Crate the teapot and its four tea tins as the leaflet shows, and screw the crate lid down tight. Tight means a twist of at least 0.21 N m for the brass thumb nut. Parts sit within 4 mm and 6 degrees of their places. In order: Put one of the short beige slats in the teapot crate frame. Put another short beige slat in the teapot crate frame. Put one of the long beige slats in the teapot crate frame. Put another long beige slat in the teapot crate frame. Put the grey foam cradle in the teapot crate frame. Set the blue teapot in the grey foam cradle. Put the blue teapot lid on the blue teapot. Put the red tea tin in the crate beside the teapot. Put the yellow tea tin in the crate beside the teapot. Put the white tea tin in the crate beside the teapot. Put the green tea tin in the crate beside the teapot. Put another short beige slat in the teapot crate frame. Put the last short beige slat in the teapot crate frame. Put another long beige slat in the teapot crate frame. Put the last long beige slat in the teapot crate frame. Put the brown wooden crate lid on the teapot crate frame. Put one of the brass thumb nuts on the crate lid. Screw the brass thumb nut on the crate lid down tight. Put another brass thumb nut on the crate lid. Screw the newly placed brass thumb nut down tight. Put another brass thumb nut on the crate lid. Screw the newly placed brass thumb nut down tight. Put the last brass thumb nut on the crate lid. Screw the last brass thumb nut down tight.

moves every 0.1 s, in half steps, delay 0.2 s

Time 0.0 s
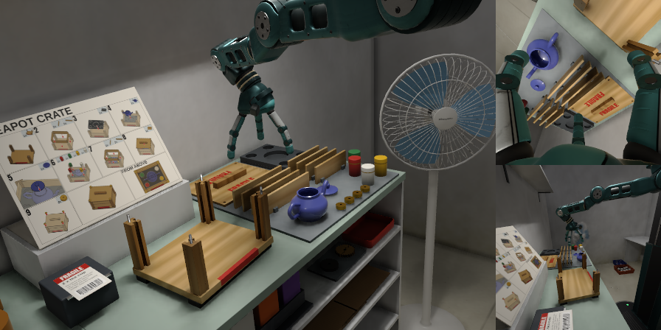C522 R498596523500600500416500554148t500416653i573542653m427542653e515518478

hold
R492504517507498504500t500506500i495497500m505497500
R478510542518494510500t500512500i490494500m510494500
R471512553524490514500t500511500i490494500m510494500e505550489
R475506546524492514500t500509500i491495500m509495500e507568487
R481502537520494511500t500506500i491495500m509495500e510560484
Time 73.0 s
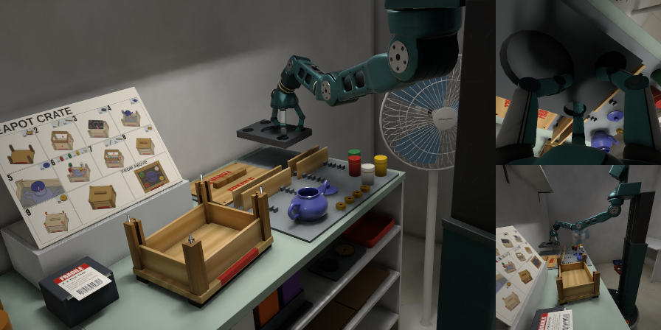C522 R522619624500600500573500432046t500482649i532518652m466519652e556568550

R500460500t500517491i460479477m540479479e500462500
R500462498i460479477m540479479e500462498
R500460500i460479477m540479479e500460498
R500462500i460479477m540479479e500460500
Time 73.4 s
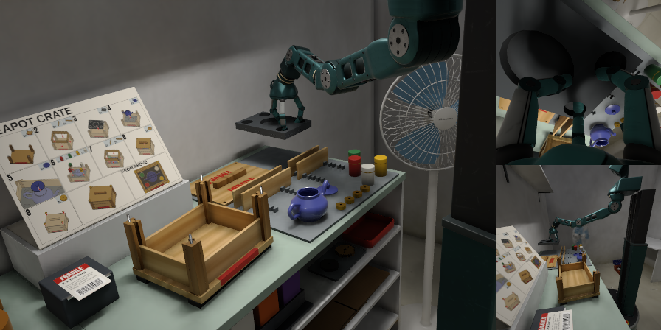C522 R522612624500600500573500432046t500482649i532518652m466520652e556560550

R500460500i460479477m540480479e500462500
R500460500i460480477m540480478e500462500
R500462500i460480477m540480478e500462500
R500462500i460480477m540480478e500462500
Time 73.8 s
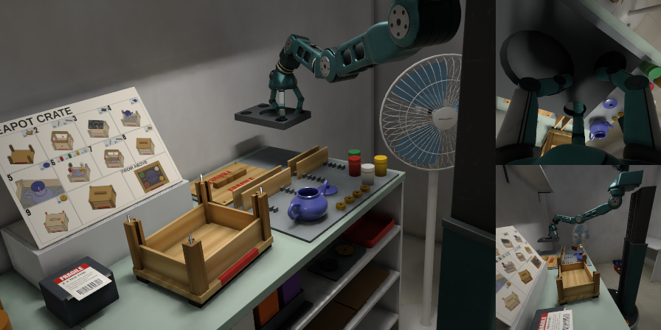C522 R522604624500600500573500432046t500482649i532518652m466520652e556552550

R500462500i460480477m540480479e500462500
R500462500i459480477m540480479e500462500
R500462500i459480477m540480479e500462498
R500462498i459480477m540480479e500462498
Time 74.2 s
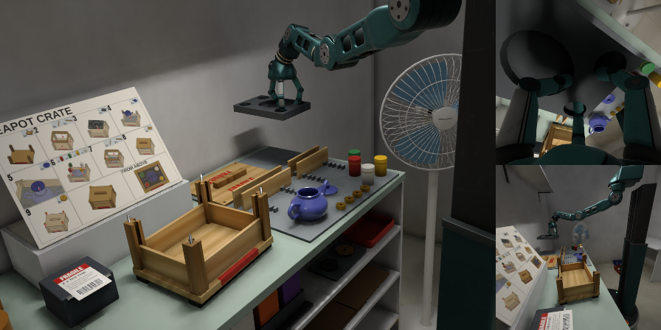C522 R522596624500600500573500432046t500482649i532518652m466519652e556544550

R500460498i459480477m540480479e500458498
R500464500i459480477m540480479e500456500
R500472500t500516492i459480477m540480479e500464500
R500482500i459480477m540481479e500478500
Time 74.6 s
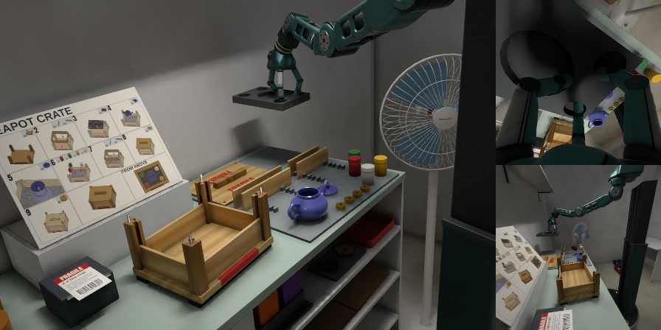C522 R522588624500600500573500432046t500482649i532518652m466519652e556535549

Ri459480477m540481479
Ri459480477m540481479
Ri459481477m540481479
Ri459481477m540481479
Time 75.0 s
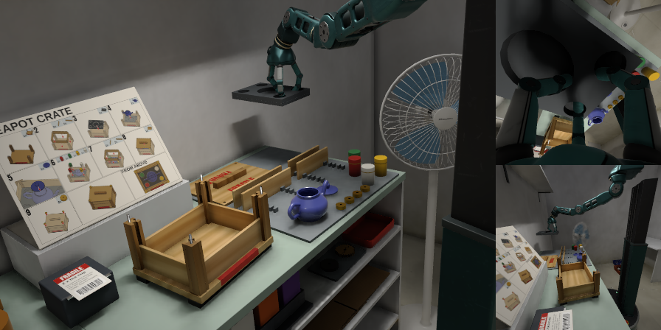C522 R522586624500600500573500432046t500482650i532518652m466519652e556532549

Ri459481477m540481479
R497496497500498500500i459481477m540481479
R477492482500492500500i459481477m540481479
R455486465500484500500i459481477m540481479
R429478442500474500500i459481476m541481478
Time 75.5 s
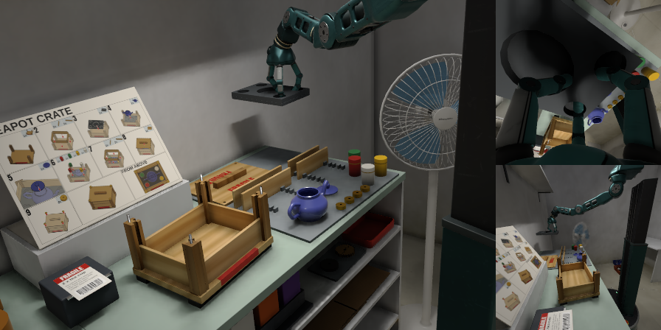C522 R521585623500600500575500434046t500482650i532518652m466519652e556533549

R413470424500466500500i459481476m541481478
R406466410500462500500t500516492i459481476m541481478
R409468405500462500500i459481476m541481478
R416468400500462500500i459481476m541481478
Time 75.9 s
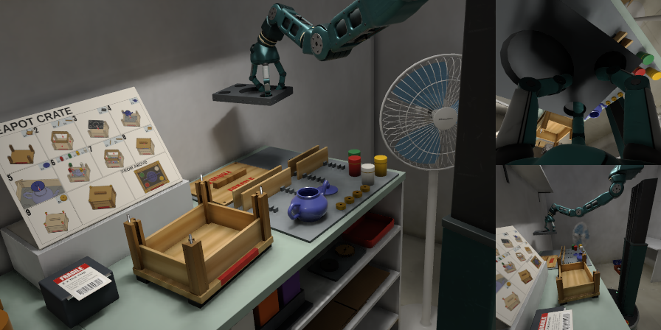C522 R504579608500600501588500452046t500482650i531518652m466519652e548540542

R421466397498462500500i459481476m541481478
R426468395498460500500i459481476m541481478
R429468391498460500500i459481476m541481478
R434468386498460500500i459481476m541481478
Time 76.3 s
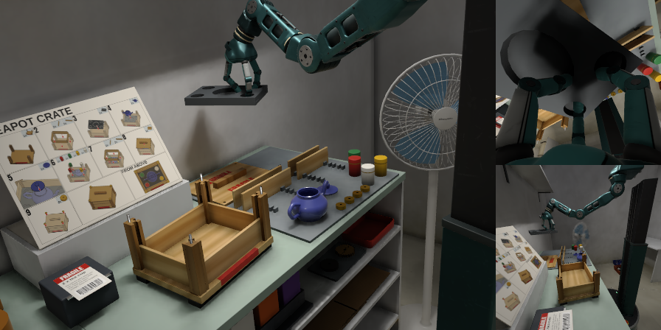C522 R487573587500600501598500479046t500482650i531518652m466519652e539544534

R441466384498458500500t500515492i459481476m541481478
R448468381498458500500t500515493i459481476m541481478
R454474380498458500500i459481476m541481478
R461496378498458500500i459481476m541481478
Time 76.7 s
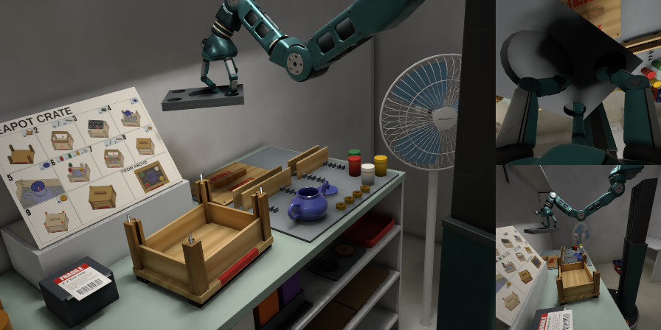C522 R474566562500600501600500509046t500482650i531518652m466519652e530546525

R467522377498458500500i459481476m541481478
R476550383498460500500i459481476m541481478
R483568389498462500500i459481476m541481478
R488576391498462500500i459481476m541481478
